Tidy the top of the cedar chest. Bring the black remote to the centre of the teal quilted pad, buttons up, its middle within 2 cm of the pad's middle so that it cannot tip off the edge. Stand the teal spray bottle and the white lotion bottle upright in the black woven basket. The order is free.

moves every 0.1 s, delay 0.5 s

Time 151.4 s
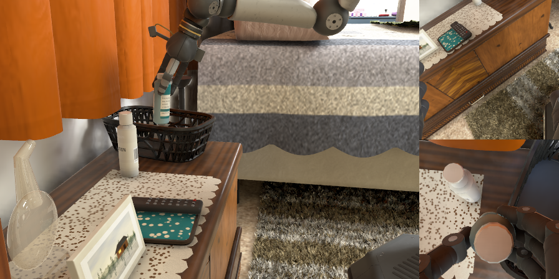C518 R469546511455589503509501600031t500478644i523517645m500527647r477517645e580505529 L600540405429555544567535565126t500576645i523426647m500426647r477426647e726499377

R491518543501507500500e493492510
R495523528e494493509
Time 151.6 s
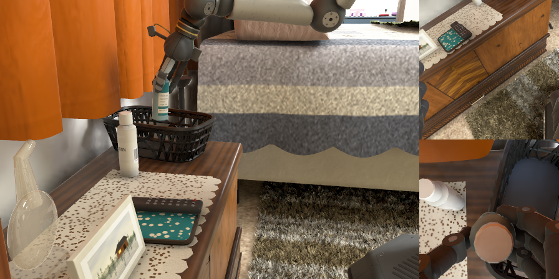C518 R467547520456589510522500597031t500478644i523517645m500527647r477517645e579504532 L600540405429555544567535565126t500576645i523426647m500426647r477426647e726499377

R498522514e497495506
R500514505
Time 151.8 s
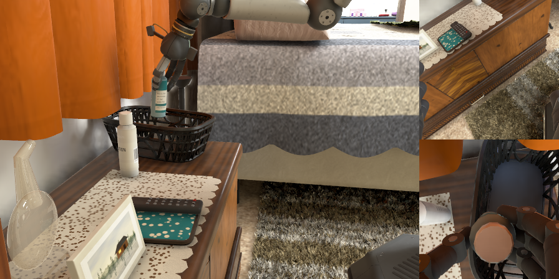C518 R465547530457589515534501594031t500478644i523517645m500527647r477517645e577502534 L600540405429555544567535565126t500576645i523426647m500426647r477426647e726499377

hold
R501500499
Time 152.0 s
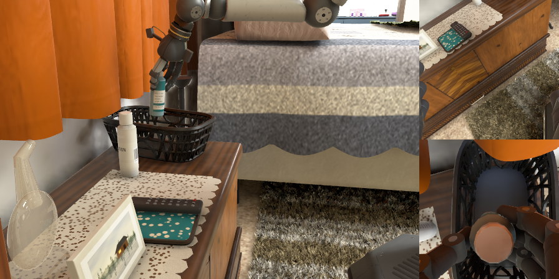C518 R463551540459589518540500592031t500478644i523517645m500527647r477517645e576500536 L600540405429555544567535565126t500576645i523426647m500426647r477426647e726499377

hold
R501503499
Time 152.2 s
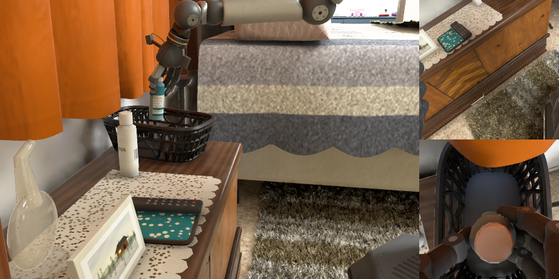C518 R462557544459589518540500592031t500478644i523517645m500527647r477517645e575499538 L599540405429555544567535565126t500576645i523426647m500426647r477426647e726499377

R500516498501500498500m500483495
R500531498502500496500
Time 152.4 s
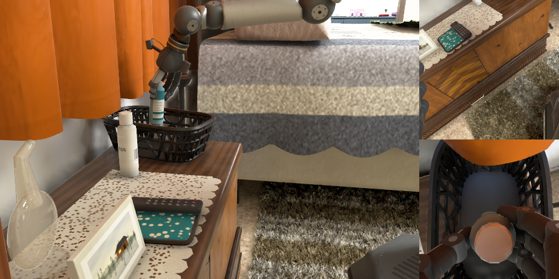C518 R462558544459589518540500592031t500478644i523517645m500527647r477517645e575499538 L599540405429555544567535565126t500576645i523426647m500426647r477426647e726499377

R500538498502499495500
R500536498502499495500
R500526499
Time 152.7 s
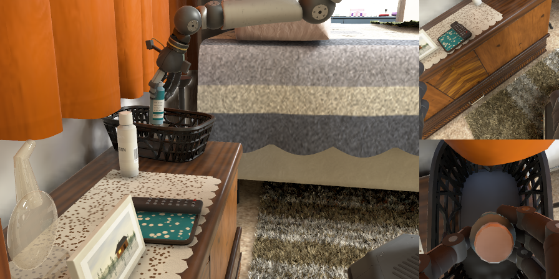C518 R462558544459589518540500592031t500478644i523517645m500527647r477517645e575499538 L600540405429555544567535565126t500576645i523426647m500426647r477426647e726499377

R500515500
R501507500
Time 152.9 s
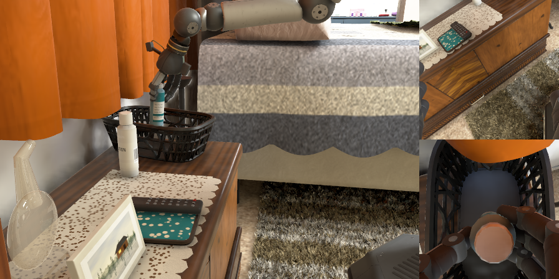C518 R462563544461590519540498592031t500478644i523517645m500527647r477517645e572498537 L600540405429555544567535565126t500576645i523426647m500426647r477426647e726499377

hold
hold
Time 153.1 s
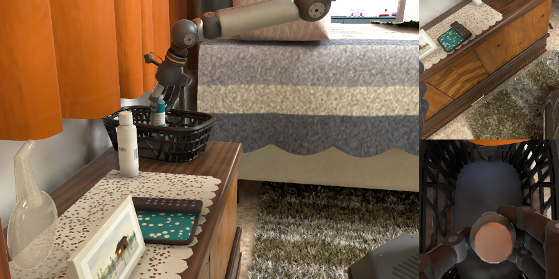C518 R462571544464591520539495592031t500478644i523517645m500527647r477516645e568496534 L599540405429555544567535565126t500576645i523426647m500426647r477426647e726499377

hold
Rt500509498m500487497
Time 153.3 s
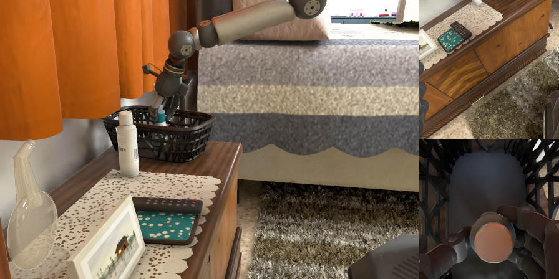C518 R461576543466592521539494592031t500478644i523517645m500527647r477516645e567495533 L599540405429555544567535565126t500576645i523426647m500426647r477426647e726499377

Rt500503499i500499500m500495499r500499500
Rt500499500i500501500m500501500r500501500
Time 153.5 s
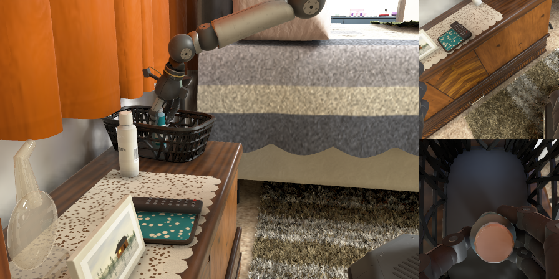C518 R461577544465592521539494592031t500478644i523517645m500527647r477516645e567495533 L600540405429554544567535565126t500576645i523426647m500426647r477426647e726499377

hold
Rt500499500i500501500m500501500r500502500
Rt500499500i500501500r500502500
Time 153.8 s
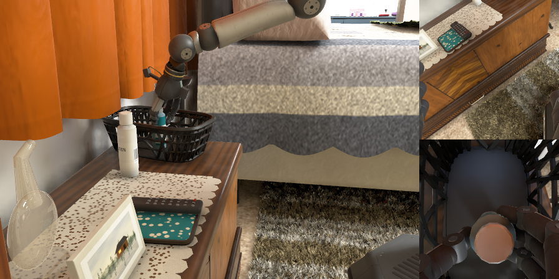C518 R462577543465592521539494592032t500477644i523517645m500527647r477516645e567495533 L600540405429555544567535565126t500576645i523426647m500426647r477426647e726499377

Rt500497500i500503500m500502500r500504500
Rt500492500i500511501m500506500r500510501
Rt500489500i500515501m500510499r500514501
Rt500487500i500516501m500511499r500515501
Rt500490501m500507500r500512501
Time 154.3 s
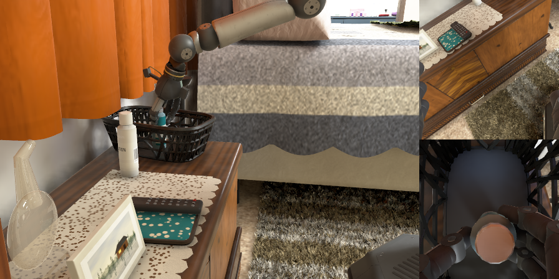C518 R462577543465592521539494592035t500476644i523518645m500529647r477518645e567495533 L600540405429555544567535565126t500576645i523426647m500426647r477426647e726499377

Rm500502500
Ri500503500m500499500
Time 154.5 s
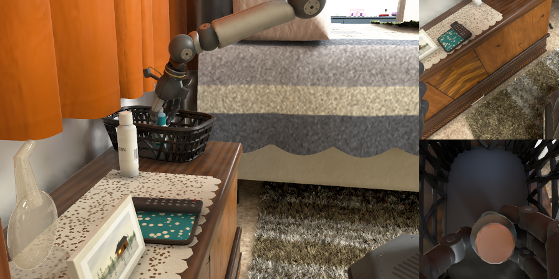C518 R462577543466592521539494592039t500474644i523521645m500531647r477521645e567495533 L599540405429555544567535565126t500576645i523426647m500426647r477426647e726499377

R500501500m500498500
R500499500t500499500
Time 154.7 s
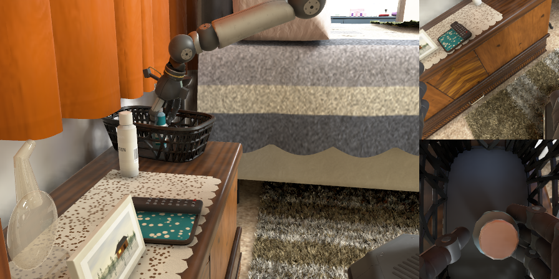C518 R462577543466592521539494592053t500467644i523531646m500537647r477530646e567495533 L599540405429555544567535565126t500576645i523426647m500426647r477426647e726499377

R500488500
R500476499e506501510
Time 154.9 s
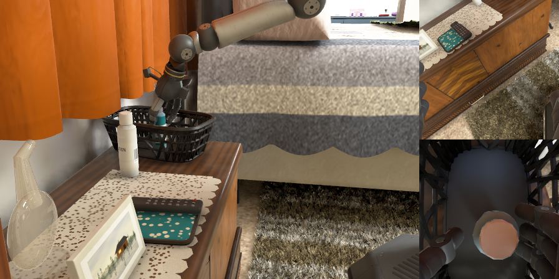C518 R462577543466592521539494592060t500462645i523536646m500540647r477536646e567495533 L600540405429555544567535565126t500576645i523426647m500426647r477426647e726499377

R499465494
R496458487
R493465475500498502500
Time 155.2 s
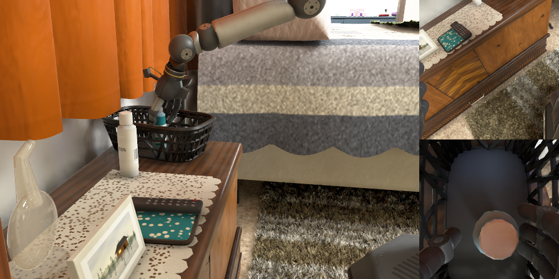C518 R462577543466592521539494592060t500461645i523537646m500539647r477537646e567496533 L600540405429555544567535565126t500576645i523426647m500426647r477426647e726499377

R490473463500497504500
R489484456500496505500
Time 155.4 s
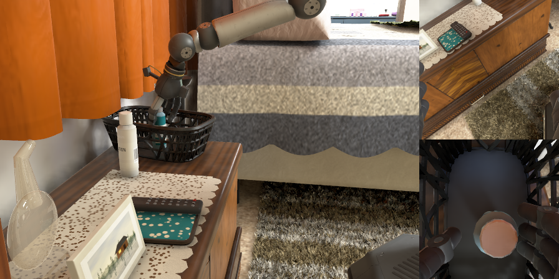C518 R461574543465592520539494592060t500461645i523537646m500539647r477537646e568496535 L599540405429555544567535565126t500576645i523426647m500426647r477426647e726499377

R488490454500496506500
R487492453499496506500
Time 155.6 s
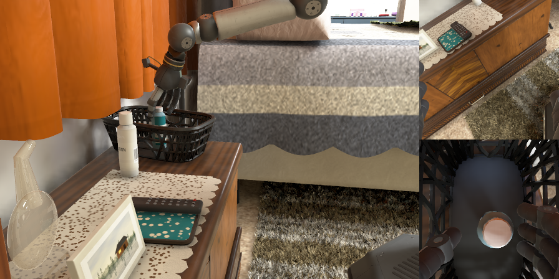C518 R461565542465591521539494592060t500461645i523537646m500538647r477537646e569497535 L600540405429555544567535565126t500576645i523426647m500426647r477426647e726499377

R487493453499496506500e490497488
R488493452500496505500e488495488
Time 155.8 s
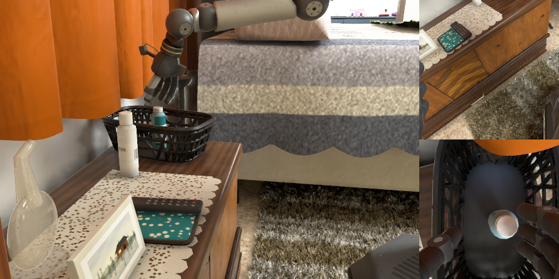C518 R459558535463591520537495593060t500461645i523537646m500538647r477537646e569497533 L600540405429555544567535565126t500576645i523426647m500426647r477426647e726499377

R489493454500496505500e488495485
R490494462e489494485
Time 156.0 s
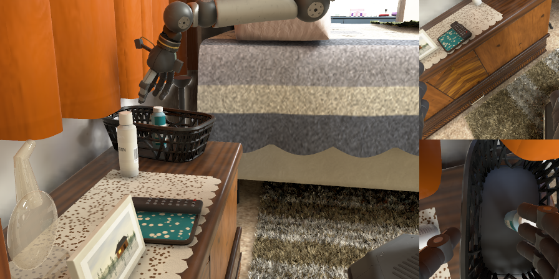C518 R456555525459589519535496594060t500461645i523537646m500538647r477537646e569498530 L600540405429555544567535565126t500576645i523426647m500426647r477426647e726499377

R493496473500499502500
R497498485500499501500
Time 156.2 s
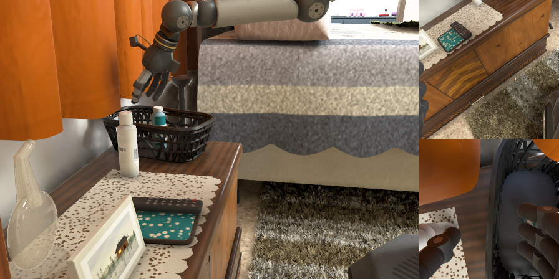C518 R453552515454587517532498595060t500461645i523537646m500538647r477537646e567497527 L599540405429555544567535565126t500576645i523426647m500426647r477426647e726499377

hold
hold
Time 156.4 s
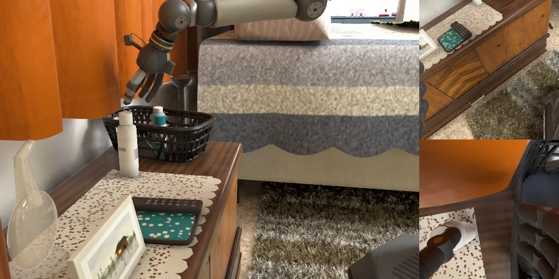C518 R450551504451585516529499596060t500461645i523537646m500538647r477537646e564496524 L600540405429555544567535565126t500576645i523426647m500426647r477426647e726499377

hold
hold
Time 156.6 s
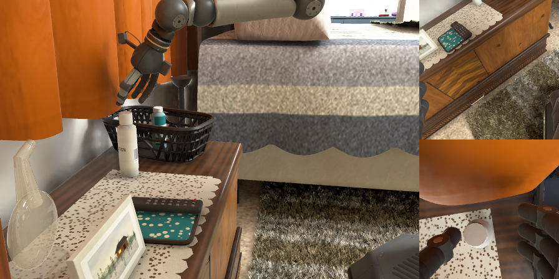C518 R448549497449584515528500596060t500461645i523537646m500538647r477537646e562495521 L600540405429555544567535565126t500576645i523426647m500426647r477426647e726499377

hold
R500517501t500501500i500499500m500499500r500499500
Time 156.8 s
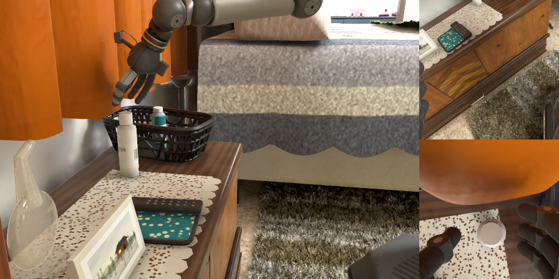C518 R448549494448584515528500596060t500461645i523537646m500538647r477537646e562495521 L600540405429554544567535565126t500576645i523426647m500426647r477426647e726499377

R501534501
R502544501500500501500
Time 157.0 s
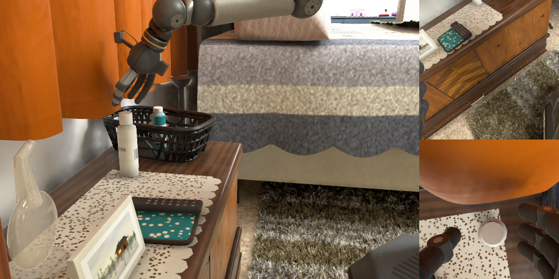C518 R448549494448584515528500596060t500461645i523537646m500538647r477537646e562495521 L600540405429554544567535565126t500576645i523426647m500426647r477426647e726499377

R502546501m500499500
R502538501
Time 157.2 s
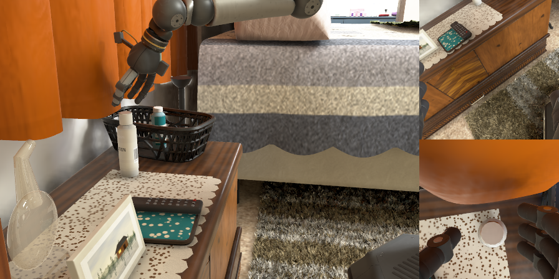C518 R448549494448584515528500596060t500461645i523537646m500538647r477537646e562495521 L600540405429555544567535565126t500576645i523426647m500426647r477426647e726499377

R501524501
R501512500
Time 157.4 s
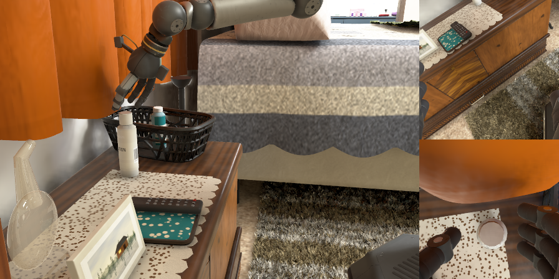C518 R448556495448584515528500596060t500461645i523537646m500538647r477537646e561495519 L600540405429555544567535565126t500576645i523426647m500426647r477426647e726499377

hold
hold
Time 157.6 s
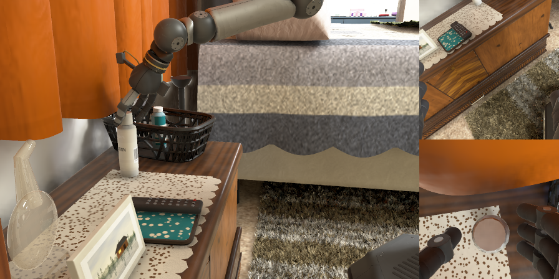C518 R448567495448584515528500596059t500461645i523537646m500538647r477537646e561495516 L600540405429555544567535565126t500576645i523426647m500426647r477426647e726499377

hold
hold
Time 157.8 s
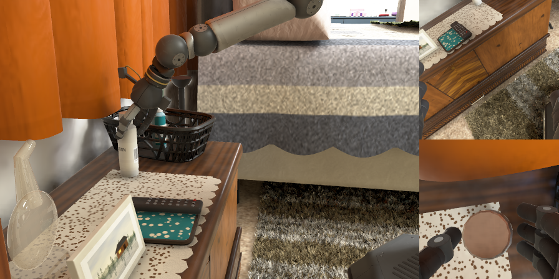C518 R448572495447584515528500596059t500461645i523537646m500537647r477537646e560495514 L599540405429555544567535565126t500576645i523426647m500426647r477426647e726499377

hold
hold
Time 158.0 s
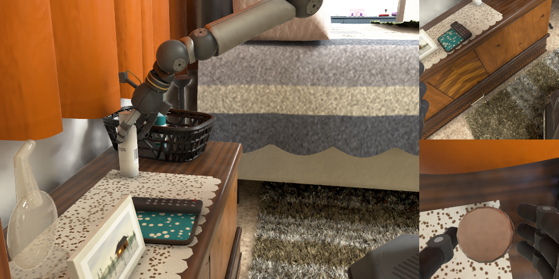C518 R448573495447584515528500596059t500461645i523537646m500537647r477537646e560495513 L600540405429554544567535565126t500576645i523426647m500426647r477426647e726499377

R499501501
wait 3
Rt500504500i500497500m500496500r500497500
Rt500507500i500493500m500493500r500493500
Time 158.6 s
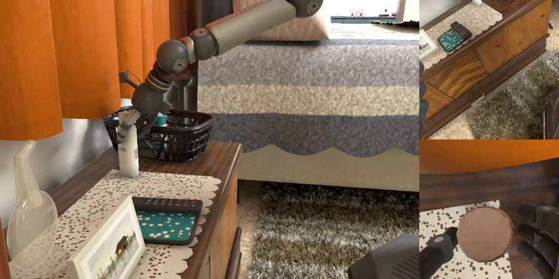C518 R448573495447584515528500596059t500461645i523537646m500537647r477537646e560494513 L600540405429554544567535565126t500576645i523426647m500426647r477426647e726499377

Rt500510500i500490500m500490500r500490500
Rt500512500i500489500m500489500r500488500
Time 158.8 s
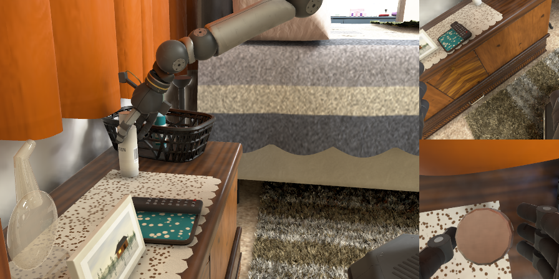C518 R448573495447584515528500596058t500461645i523537646m500537647r477537646e560494513 L600540405429554544567535565126t500576645i523426647m500426647r477426647e726499377

Rt500503500i500500501m500499500r500499500
Rt500505499i500499500m500498500r500499500
Rt500510497i500497499m500495498r500497499
Rt500516495i500492498m500491498r500493498
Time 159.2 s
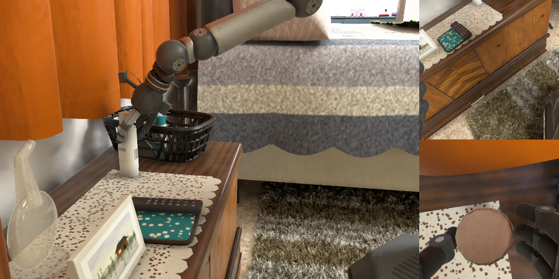C518 R448573495447584515528500596051t500465645i523533646m500533647r477533647e560494513 L600540405429554544567535565126t500576645i523426647m500426647r477426647e726499377

R500493500
R500479500t500515496i500493499m500487497r500493499e503501515
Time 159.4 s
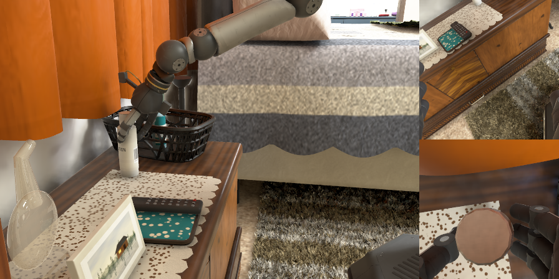C518 R448573495447584515528500596039t500470645i523527646m500527647r477526647e560494513 L600540405429554544567535565126t500576645i523426647m500426647r477426647e726499377

R499463500m500486497r500492499e505501520
R500451500e505501518
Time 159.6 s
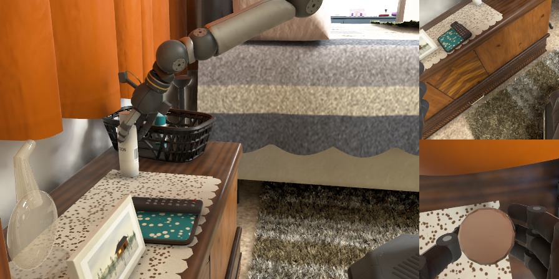C518 R448573495447584515528500596040t500471645i523528647m500528647r477528647e560494513 L600540405429554544567535565126t500576645i523426647m500426647r477426647e726499377

R504447504i500496499m500485497r500492498e507502517
R508448511500501500500e509504516
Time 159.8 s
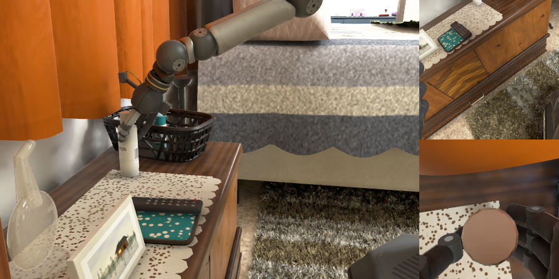C518 R448573495448584515528500596037t500474644i523524646m500529647r477524646e560495514 L600540405429555544567535565126t500576645i523426647m500426647r477426647e726499377

R515456521500502500500
R523467531500503500500
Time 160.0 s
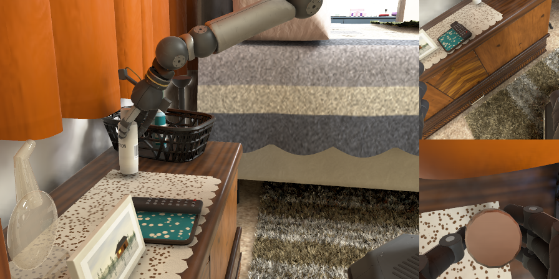C518 R448567495448584515528500596036t500475644i523523646m500529647r477524646e561495518 L599540405429555544567535565126t500576645i523426647m500426647r477426647e726499377

R529480539500504500500
R531491543500504500500
